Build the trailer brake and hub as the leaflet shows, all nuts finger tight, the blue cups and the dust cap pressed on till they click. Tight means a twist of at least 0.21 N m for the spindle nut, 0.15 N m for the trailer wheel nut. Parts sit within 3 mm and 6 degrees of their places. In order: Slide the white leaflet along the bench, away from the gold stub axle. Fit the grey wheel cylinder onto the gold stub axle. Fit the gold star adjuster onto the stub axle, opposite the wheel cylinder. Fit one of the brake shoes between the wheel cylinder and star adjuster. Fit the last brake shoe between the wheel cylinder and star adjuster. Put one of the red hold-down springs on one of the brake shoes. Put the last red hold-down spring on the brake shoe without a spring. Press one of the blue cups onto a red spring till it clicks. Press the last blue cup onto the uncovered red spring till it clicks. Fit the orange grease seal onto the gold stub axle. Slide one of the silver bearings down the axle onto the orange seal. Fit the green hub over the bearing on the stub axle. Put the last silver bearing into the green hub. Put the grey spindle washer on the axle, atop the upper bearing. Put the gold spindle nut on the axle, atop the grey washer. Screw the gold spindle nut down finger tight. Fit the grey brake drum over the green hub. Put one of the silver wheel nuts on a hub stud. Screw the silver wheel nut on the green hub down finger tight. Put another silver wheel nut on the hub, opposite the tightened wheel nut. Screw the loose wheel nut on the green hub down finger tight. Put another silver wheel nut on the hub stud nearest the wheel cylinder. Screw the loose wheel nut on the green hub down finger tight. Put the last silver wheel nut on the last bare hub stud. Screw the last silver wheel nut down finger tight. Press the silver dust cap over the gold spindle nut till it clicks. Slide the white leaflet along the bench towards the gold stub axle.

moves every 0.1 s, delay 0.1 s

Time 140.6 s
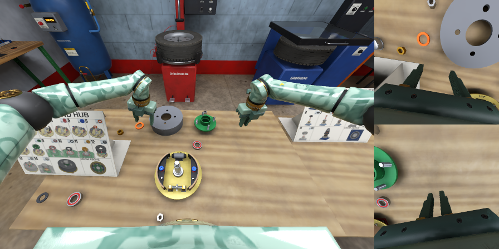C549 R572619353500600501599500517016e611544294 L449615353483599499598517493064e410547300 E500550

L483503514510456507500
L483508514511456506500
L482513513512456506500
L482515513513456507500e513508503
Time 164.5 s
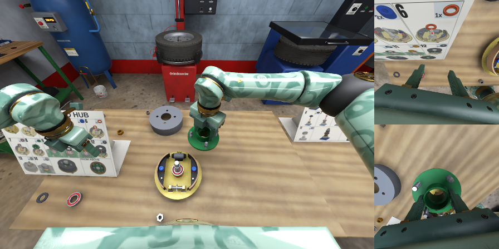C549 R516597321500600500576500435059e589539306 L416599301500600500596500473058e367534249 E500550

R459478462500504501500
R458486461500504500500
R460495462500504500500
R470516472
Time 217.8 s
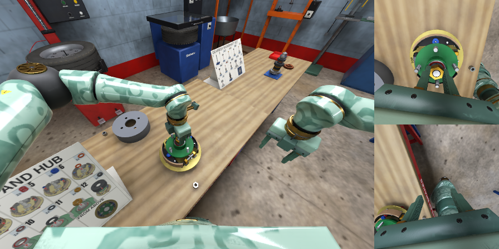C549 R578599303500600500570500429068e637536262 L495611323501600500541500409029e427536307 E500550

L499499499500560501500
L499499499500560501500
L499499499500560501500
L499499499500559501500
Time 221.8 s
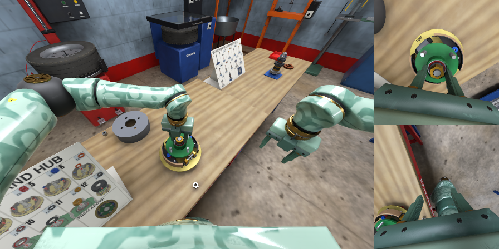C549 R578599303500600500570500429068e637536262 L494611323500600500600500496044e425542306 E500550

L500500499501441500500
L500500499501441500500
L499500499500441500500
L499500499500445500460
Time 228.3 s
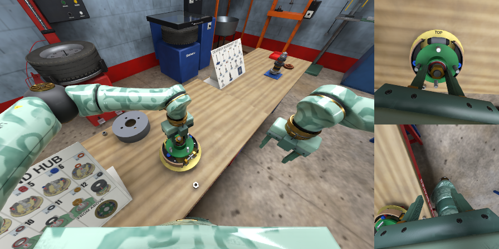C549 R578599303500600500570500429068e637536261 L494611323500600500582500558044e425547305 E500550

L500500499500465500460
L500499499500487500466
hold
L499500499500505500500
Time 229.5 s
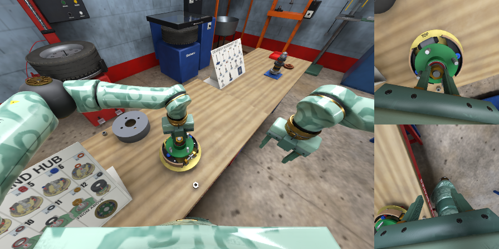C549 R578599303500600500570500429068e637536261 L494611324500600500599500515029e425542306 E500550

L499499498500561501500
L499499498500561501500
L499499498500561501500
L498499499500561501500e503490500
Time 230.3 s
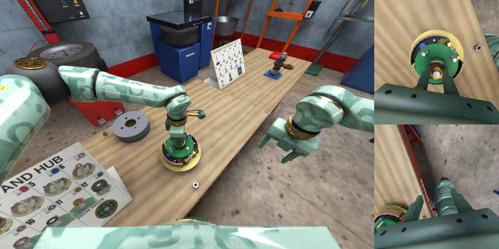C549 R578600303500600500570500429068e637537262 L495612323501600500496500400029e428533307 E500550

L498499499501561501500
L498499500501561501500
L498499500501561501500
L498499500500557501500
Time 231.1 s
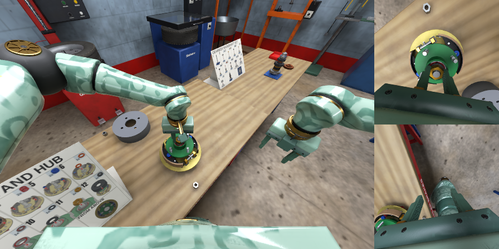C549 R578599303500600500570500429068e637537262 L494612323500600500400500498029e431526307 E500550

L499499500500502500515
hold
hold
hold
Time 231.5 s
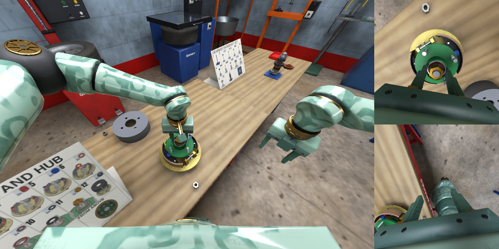C549 R578599303500600500570500429068e637537262 L494612323500600500400500499044e431526307 E500550

L500498499
L500492500
L500485500
L500482500
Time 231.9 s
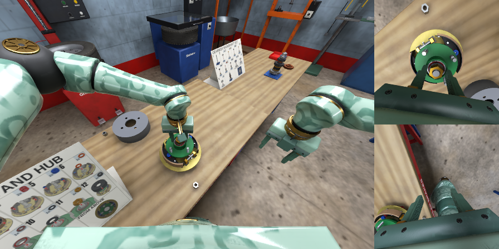C549 R578599303500600500570500429068e637537262 L494611323500600500400500500044e431525307 E500550

L500484499
L500490500
hold
hold
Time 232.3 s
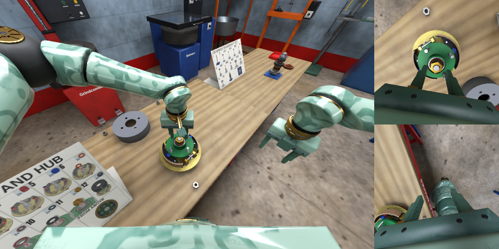C549 R578599304500600500570500429068e637537262 L494605323500600500400500500044e430522306 E500550

hold
L486497507500494500480
L472496516500488500500
L461500522500484500500
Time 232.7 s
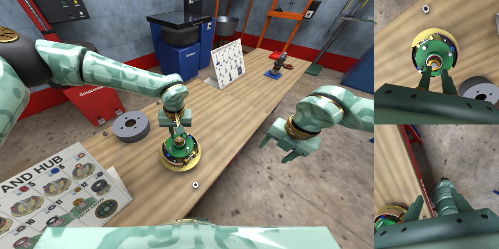C549 R578600303499600500570500429068e636537262 L490604325500600500400500495024e428521306 E500550

L456505525500482500500
L455508526500481501500
L455510526500481501500
L455510526500481500500
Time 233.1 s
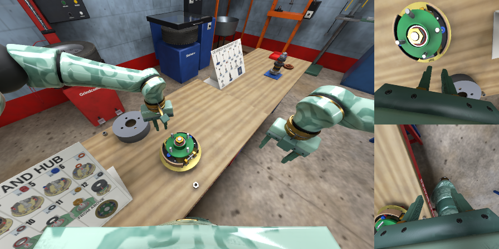C549 R578599303500600500570500429068e637537262 L475606334500600499404500472024e416523303 E500550

L454510526501481500500
L455510527501481501500
L455510526500481501500
L455510526500481501500
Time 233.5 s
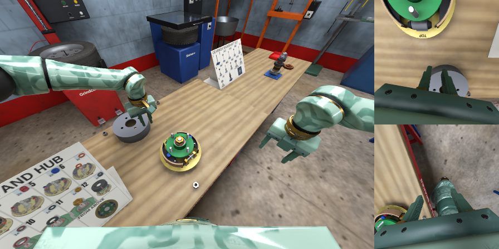C549 R578599303500600500570500429068e637537262 L453611347500600499418500443024e408527300 E500550

L455510526501481500500
L455510526501481500500
L456511525501482501500
L465513521501485501500
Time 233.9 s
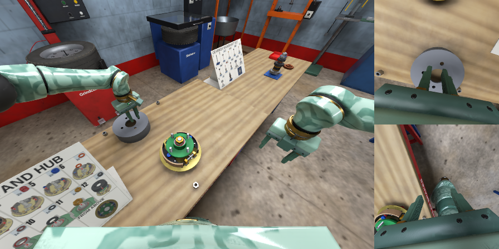C549 R578599303500600500570500429068e637537262 L434615358501600499437500423024e405532298 E500550

L476515514501490501500
L488510507501495500500
hold
hold
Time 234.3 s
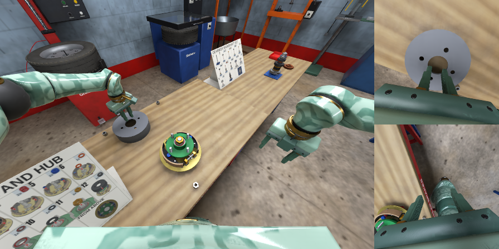C549 R578599303500600500570500429068e637537262 L425620363500600500447500415024e406538299 E500550

L501499500500500501500
hold
hold
L499507499
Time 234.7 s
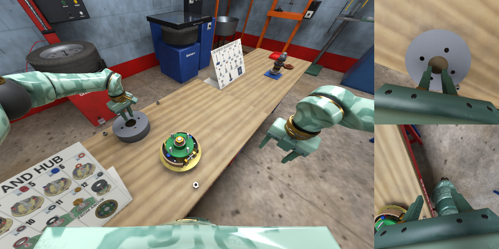C549 R578599303500600500570500429068e637537262 L425620363500600500447500415024e406538299 E500550

L498514497
L498519497
L499520498
L500518499
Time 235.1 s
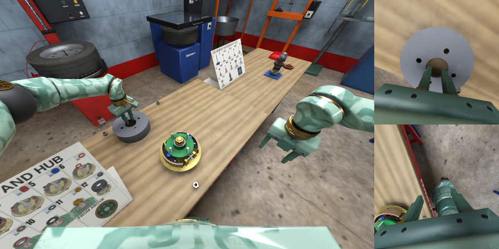C549 R578599303500600500570500429068e637537262 L424626363500600500447500415024e407541299 E500550

L500514499
L504508499
L509503500
L511500500
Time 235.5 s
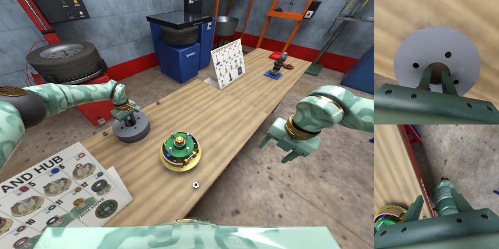C549 R578599303500600500570500429068e637537262 L426632362500600500447500415024e408545300 E500550

L513499500
L520499500
L527499500
L533499500
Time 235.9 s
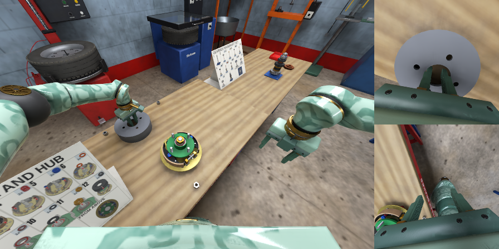C549 R578599303500600500570500429068e637537262 L430632363498600500448499414023e411545301 E500550

L535498500
L534498501
L532498501
L530498501
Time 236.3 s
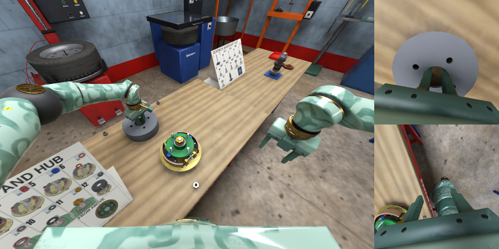C549 R578599303500600500570500429068e637537262 L441632363498600499448499414023e416545303 E500550

L526497500
L513497499
L500495499
L495487499
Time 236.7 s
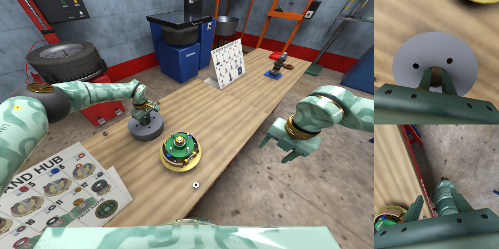C549 R578599303500600500570500429068e637537261 L447632363498600500448499415023e420545304 E500550

L496478499
L498473499
L499473500
L500477500
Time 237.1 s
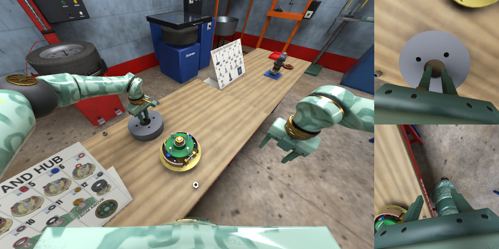C549 R578599303500600500570500429068e637537262 L445623363499600500447500415024e416540304 E500550

L500483499
L500490499
hold
L500499500
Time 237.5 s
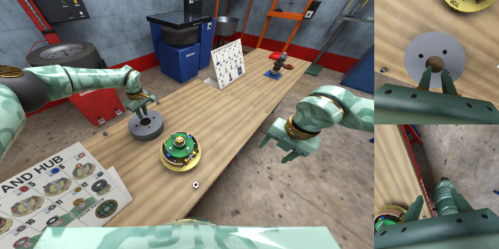C549 R578599303500600500570500429068e637537262 L445617363499600500447500415024e415536303 E500550

hold
hold
B501497506
B504492516
B507486528
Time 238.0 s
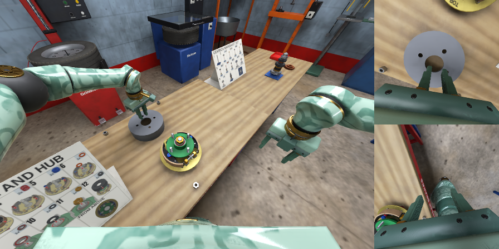C549 R578599304500600500570500429068e637537261 L445617363500600500447499415024e415536304 E500550

B510481540
B512476551
B515471560
B517468568
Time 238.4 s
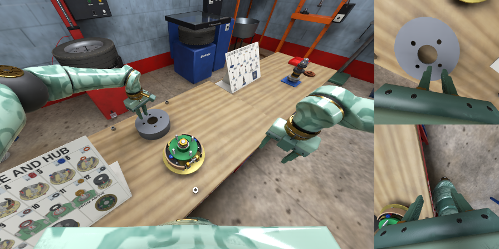C549 R578599303500600500570500429068e636537258 L445617363500600500447499415024e415536305 E500550

B518465574
B520463577
B521462579
B520463580
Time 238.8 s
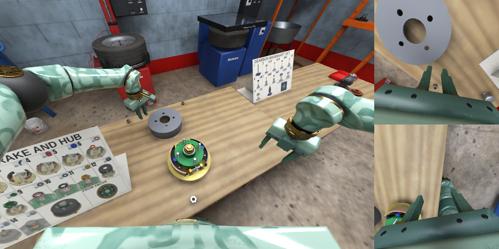C549 R578599304500600500570500429068e636537257 L445617363500600500447500415024e415536305 E500550

B520464578
B519465574
B517467568
B515471560
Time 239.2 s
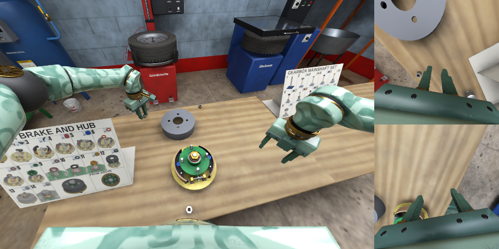C549 R578599303500600500570500429068e636537257 L445617363500600500447499415024e415536305 E500550

B513476551
B510481541
B507486529
B504491517
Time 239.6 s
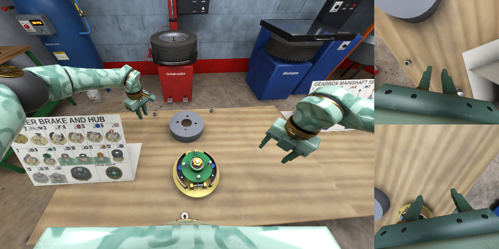C549 R578600303500600500570500429068e637537261 L445617363500600500447499415024e415536303 E500550

hold
hold
hold
hold
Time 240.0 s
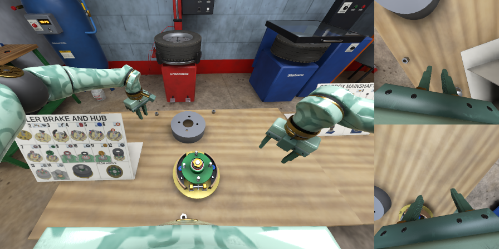C549 R578599304500600500570500429068e637537262 L445617363500600500447499415024e415536303 E500550

hold
hold
hold
R489504512500505500540 L515501498500493500540
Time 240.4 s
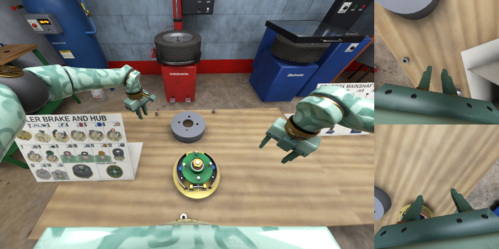C549 R578599303500600500570500429068e637537262 L445617363499600500447499415024e415536303 E500550

R478509526500509500540 L531503497500485500540
R472512535500512500528 L541505498500479500540
R469513538500514500500 L545505498501477500540
R467514539500515500500 L548504496501476500540
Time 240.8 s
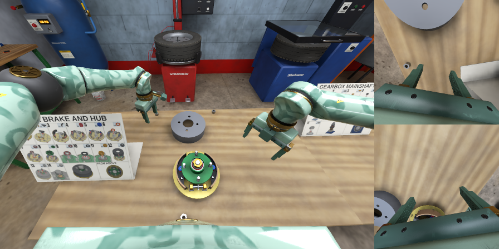C549 R570603312500600499562500421110e631538273 L456618363499600499464499407065e421537305 E500550

R466513539501514500500 L547505495501477500515
R467513540501514500500 L537510497500482500500
R467514540501515500500 L525513498500488500500
R466514540501515500500 L512508499501494499500
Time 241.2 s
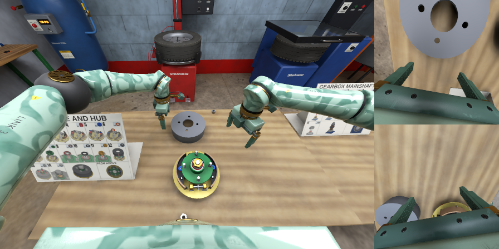C549 R554609331500600499542499409110e616543290 L476622362499600499498499400110e434540308 E500550

R466514540501514500500 L504503499501498499500
R467513540501514500500
R467514540501515500500
R467514540501515500500
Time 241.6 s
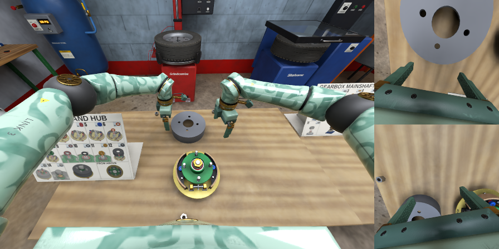C549 R540615348500600499522499402110e598548302 L478623361500600500501500400110e437542308 E500550

R468514538501514500500 L499499499
R474516531502511500500 L499499499
R482517521502508500500
R491511511
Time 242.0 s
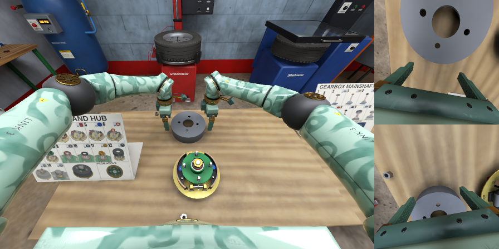C549 R528622362500600499503499400110e576553308 L478623361500600500501500400110e437542308 E500550

hold
hold
hold
R502507500 L504507502500499500500
